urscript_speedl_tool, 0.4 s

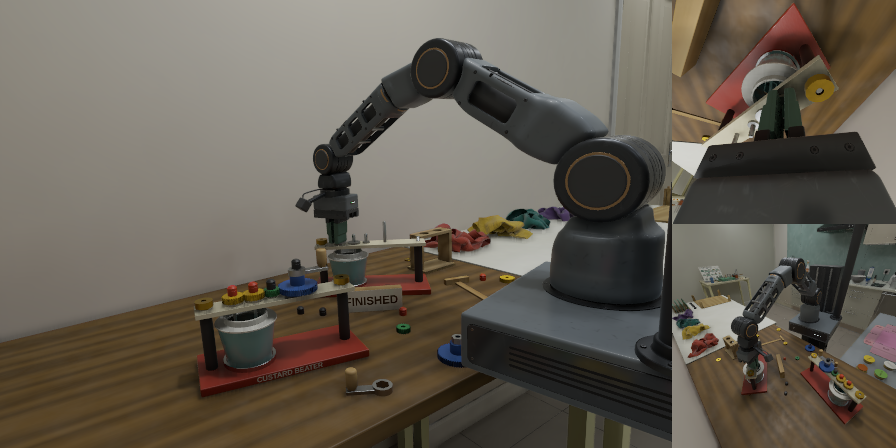R -10 230 1008, -1 100 0, -82 0 57, 6. Base. Camera 365, -1 19 98, 100 6 0

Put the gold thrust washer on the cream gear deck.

speedl(in_tool([0.000, 0.000, -0.016, 0.00, 0.00, 0.00]), a=5)
rq_move(197)
set_base([0.000, 0.000, 0.000])
